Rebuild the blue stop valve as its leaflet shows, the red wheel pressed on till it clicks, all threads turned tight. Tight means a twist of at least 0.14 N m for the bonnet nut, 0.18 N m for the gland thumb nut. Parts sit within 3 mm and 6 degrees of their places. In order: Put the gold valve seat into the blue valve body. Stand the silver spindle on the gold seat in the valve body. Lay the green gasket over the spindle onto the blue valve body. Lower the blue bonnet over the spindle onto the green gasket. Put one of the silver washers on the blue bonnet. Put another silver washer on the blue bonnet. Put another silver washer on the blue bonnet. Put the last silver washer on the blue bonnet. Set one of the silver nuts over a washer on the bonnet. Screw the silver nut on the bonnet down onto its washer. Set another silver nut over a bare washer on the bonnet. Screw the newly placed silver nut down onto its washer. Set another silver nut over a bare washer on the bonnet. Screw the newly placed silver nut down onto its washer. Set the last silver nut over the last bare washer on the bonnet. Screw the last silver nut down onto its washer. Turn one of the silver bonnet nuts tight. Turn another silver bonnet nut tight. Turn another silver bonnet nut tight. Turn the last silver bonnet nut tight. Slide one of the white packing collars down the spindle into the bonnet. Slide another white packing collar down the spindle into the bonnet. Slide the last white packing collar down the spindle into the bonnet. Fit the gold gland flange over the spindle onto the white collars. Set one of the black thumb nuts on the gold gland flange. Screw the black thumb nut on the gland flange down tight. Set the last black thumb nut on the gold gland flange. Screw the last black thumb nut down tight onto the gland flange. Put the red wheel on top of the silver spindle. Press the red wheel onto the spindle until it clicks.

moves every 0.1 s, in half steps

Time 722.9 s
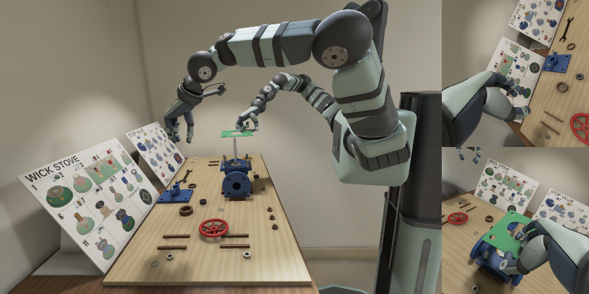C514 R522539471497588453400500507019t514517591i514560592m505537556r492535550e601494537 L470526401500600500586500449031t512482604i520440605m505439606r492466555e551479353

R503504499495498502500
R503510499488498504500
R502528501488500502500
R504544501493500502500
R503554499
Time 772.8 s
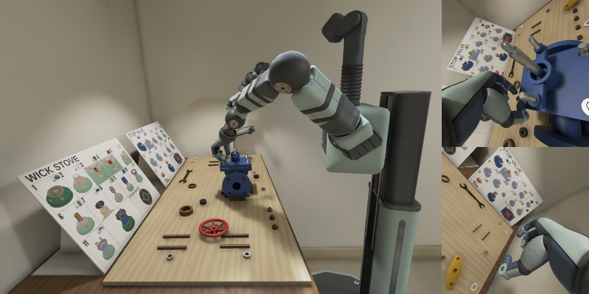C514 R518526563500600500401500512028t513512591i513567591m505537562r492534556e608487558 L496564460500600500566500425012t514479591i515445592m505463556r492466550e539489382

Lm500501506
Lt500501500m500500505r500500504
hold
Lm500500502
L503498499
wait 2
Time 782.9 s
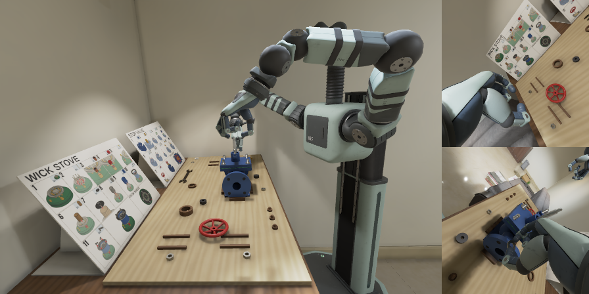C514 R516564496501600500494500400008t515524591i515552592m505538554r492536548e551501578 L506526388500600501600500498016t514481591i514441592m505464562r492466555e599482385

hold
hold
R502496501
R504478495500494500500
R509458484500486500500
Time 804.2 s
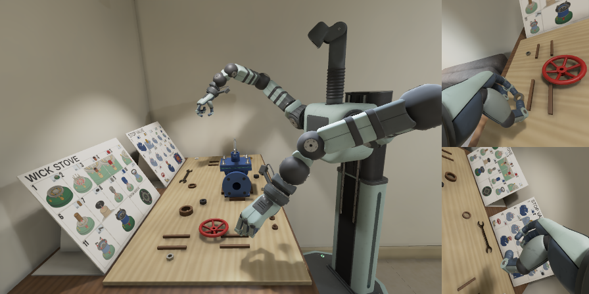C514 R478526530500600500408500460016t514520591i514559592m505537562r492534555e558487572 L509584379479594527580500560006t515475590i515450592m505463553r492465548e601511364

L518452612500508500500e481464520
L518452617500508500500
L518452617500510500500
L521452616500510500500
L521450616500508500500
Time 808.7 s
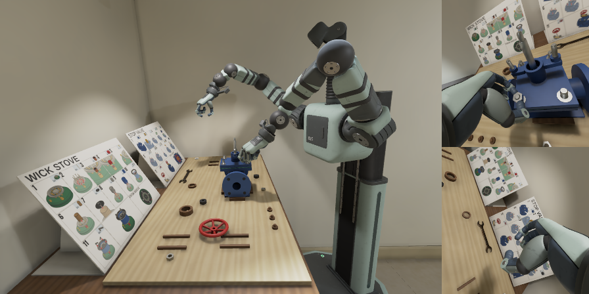C514 R477526530500600500408500460016t514520591i514559592m505537562r492534555e558487572 L520565458485594531590500544009t515477590i515448592m505463553r492464547e577480409

L502498501t499503500i499496500
Lt500501500m500500502r500501502
Lt500498500i500498500m500500505r500501504
L503498499500498500500r500501504
L503498499499486502500m500500505r500501505
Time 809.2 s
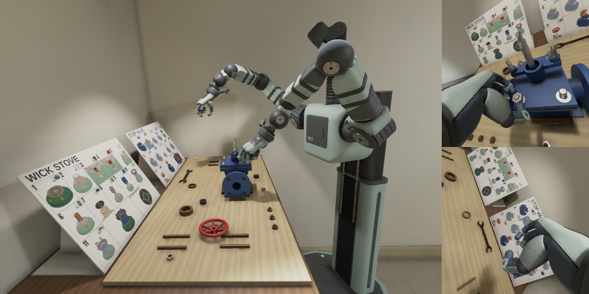C514 R478526530500600500408500460016t514520591i514559592m505537562r492534555e558487572 L520565459485594531590500544013t514479590i514443592m505463557r492465550e577480410

L503498499499472502500m500500504r500501504
L503498499500466500500m500501504r500501504
L505498498500468500500r500500502
L513498488500480500500
L521498480
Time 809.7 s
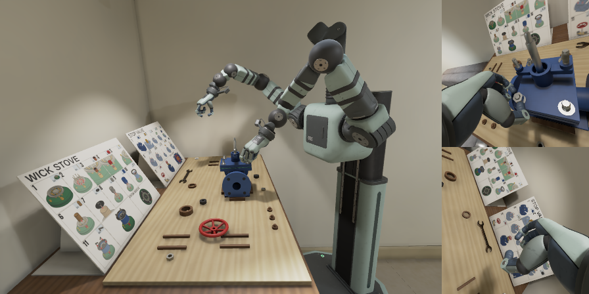C514 R477527531500600499408500460016t514520591i514559592m505537562r492534555e558487572 L521565458478594526576500565012t514478590i514443592m505464562r492466555e577477420

L522500487
L517500505
L493498529
L469498541
L462500519
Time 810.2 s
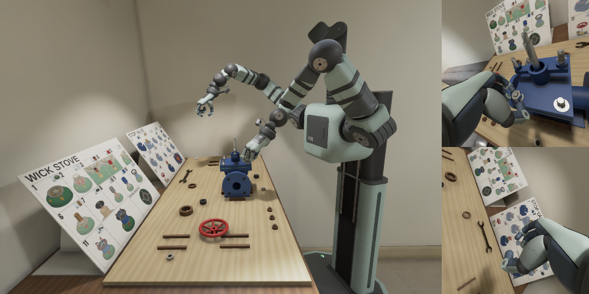C514 R478526530500600500408500460016t514520591i514559592m505537562r492534555e558487572 L521565461478594526576500566013t514478590i514441592m505464562r492466555e576477424

L471502486
L501500460e500506463
L534498453e513498458
R506496496502500501500 L545498475
L535498503t495497498
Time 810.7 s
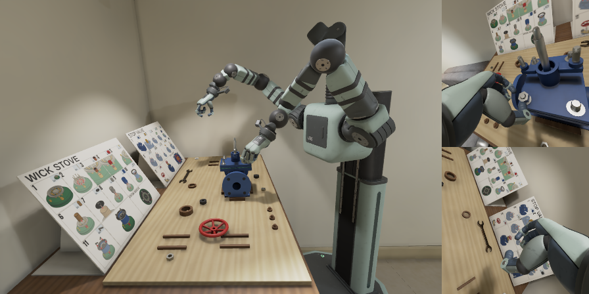C514 R478526530500600500408500460016t514520591i514559592m505537562r492534555e558487572 L522565456478594526576500565013t515479591i514443592m505464562r492466555e577477418

L503500536t498499499
L472500545
L461500521500500500500t501500500
L471500486
L503498460
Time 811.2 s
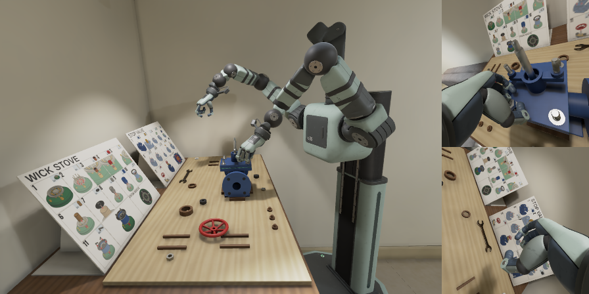C514 R477527531500600500408500460016t514520591i514559592m505537562r492534555e558487572 L517565461478594526576500566012t514478590i514443592m505464562r492466555e575478423

L534498453
L545500475t498499500
L535500503t495497499
L501500535
L472500545t500499500
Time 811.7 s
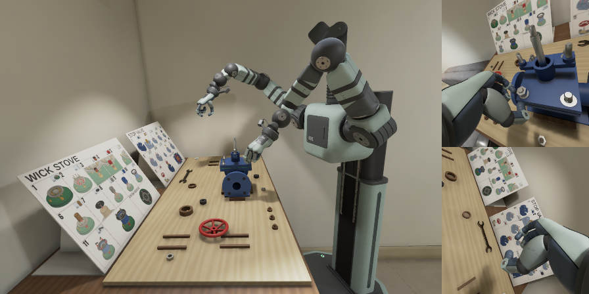C514 R478526530500600500408500460016t514520591i514559592m505537562r492534555e558487572 L523565459477594526575500566013t514478591i514442592m505464562r492466555e577477423

L464500520
L473500487i500502499
L501498460e500506461
L532498452
L545500475t498499499
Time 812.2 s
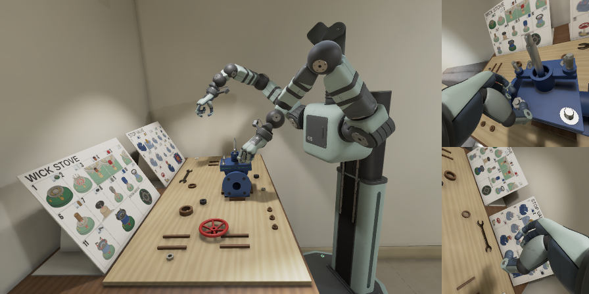C514 R477527531500600500408500460016t514520591i514559592m505537562r492534555e558487572 L520565457478594526576500565015t518481592i514443591m505464562r492466555e576478419

L535498503t496496498
L503500536
L472500545
L461500521
L471500486
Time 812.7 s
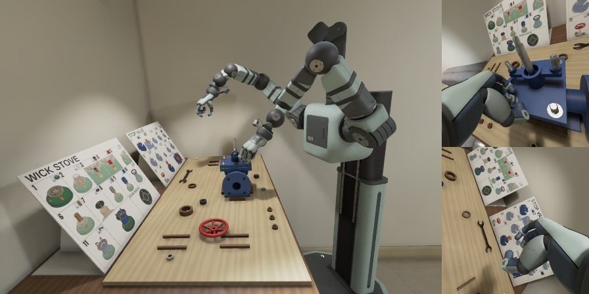C514 R477527530500600500408500460016t514520591i514559592m505537562r492534555e558487572 L518565462478594526576500566012t514477590i514443591m505464562r492466555e575478425

L503498460t500501500
L534498453
L545498475
L535498503t496497498
L503500536t499498499
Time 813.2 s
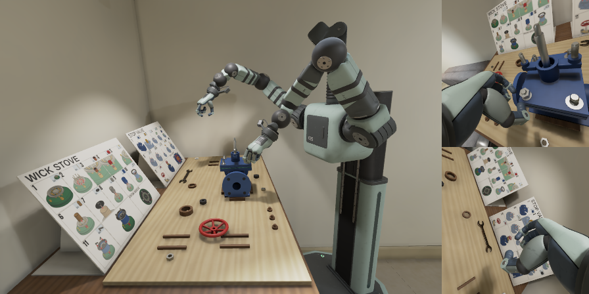C514 R478526530500600500408500460016t514520591i514559592m505537562r492534555e558487572 L524565457477594526576500565013t514479590i514443591m505464562r492466555e578476421

L472500545t500499500
L461500521
L471500486e484514481
L503498460
L534500453
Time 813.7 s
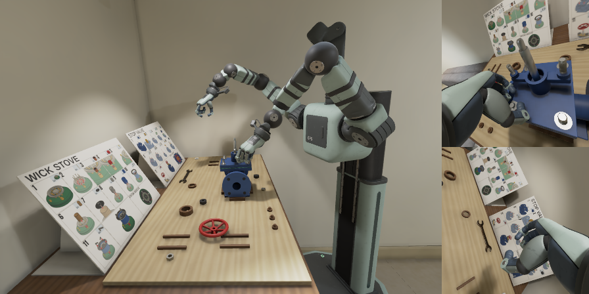C514 R477527531500600500408500460016t514520591i514559592m505537562r492534555e558487572 L517565459478594526576500565013t516479591i514443591m505464562r492466555e575478421

L545500475
L533498503
L501500535
L473500545
L464500520
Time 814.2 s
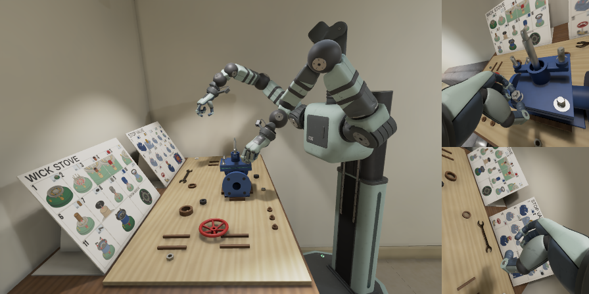C514 R478526530500600500408500460016t514520591i514559592m505537562r492534555e558487572 L521565461477594526575500566013t514478590i514441592m505464562r492466555e576477425

L471500486
L503500460
L534500453
L545498475
L533496504
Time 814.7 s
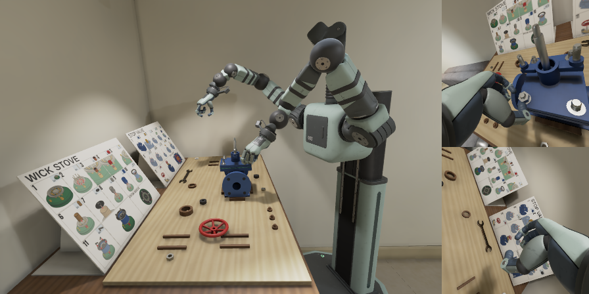C514 R478526530500600500408500460016t514520591i514559592m505537562r492534555e558487572 L522566456477594526576500565013t515479591i514443591m505464562r492466555e578477420

L501500535
L472500543
L464500520
L472500489e486516481
L501500460
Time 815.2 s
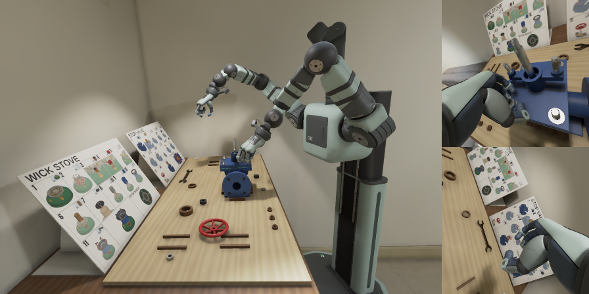C514 R477527531500600500408500460016t514520591i514559592m505537562r492534555e558487572 L517566461478594526576500565012t514478590i514443591m505464562r492466555e575478424

L532500452
L545498475
L535498503
L503500536
L472500545
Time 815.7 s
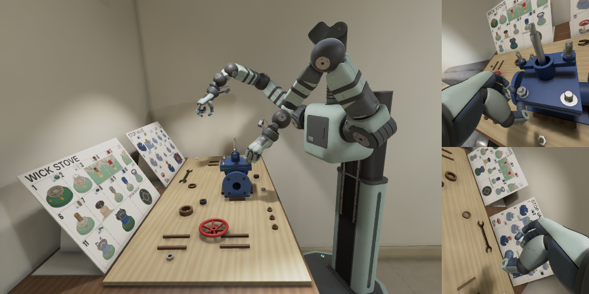C514 R478526530500600500408500460016t514520591i514559592m505537562r492534555e558487572 L523566459477594526575500566013t514478591i514442592m505464562r492466555e577477423

L461500521
L471500486
L503500460
L532500452
L543500474
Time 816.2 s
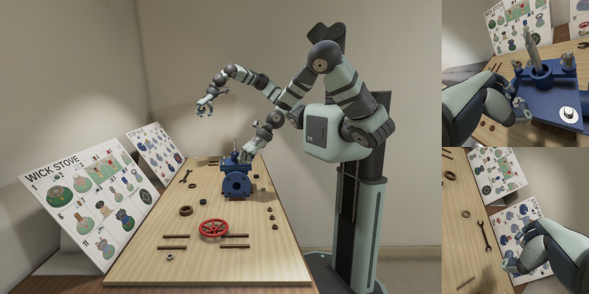C514 R477527531500600500408500460016t514520591i514559592m505537562r492534555e558487572 L520566457478594526576500565015t517481592i514443591m505464562r492466555e577477420

L535498503
L503498536
L473500545
L470500527
L482500502
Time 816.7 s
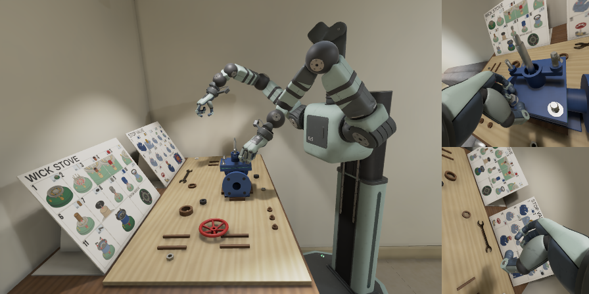C514 R477527530500600500408500460016t514520591i514559592m505537562r492534555e558487572 L519566462478594526576500566012t514478590i514443591m505464561r492466555e576477426

L501502481
L515502474m500499502
L516500481
hold
hold
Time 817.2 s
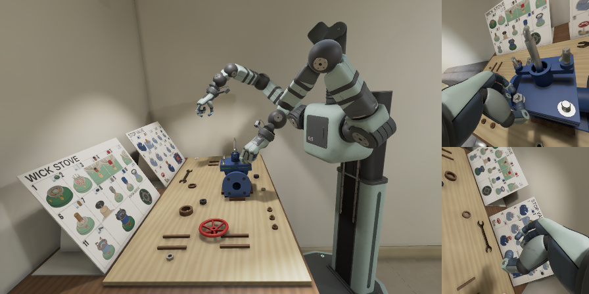C514 R478526530500600500408500460016t514520591i514559592m505537562r492534555e558487572 L520566459478594526576500565012t514478590i514443591m505463563r492466555e577477423

hold
L513500490m500500499e497502486
L524500482
L525498491
L518498509
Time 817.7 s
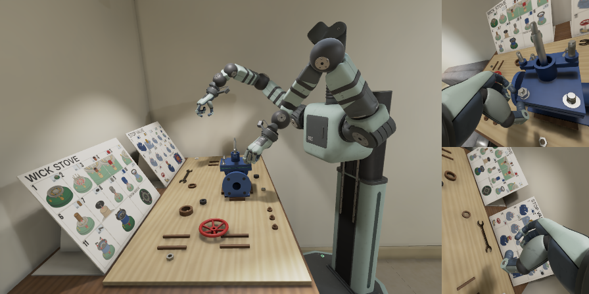C514 R478526530500600500408500460016t514520591i514559592m505537562r492534555e558487572 L524566457478594526576500565012t514478590i514443591m506463562r492466555e578476421

L494500530
L469500539
L461500523
L470500490i501505499
L500502463i500501500
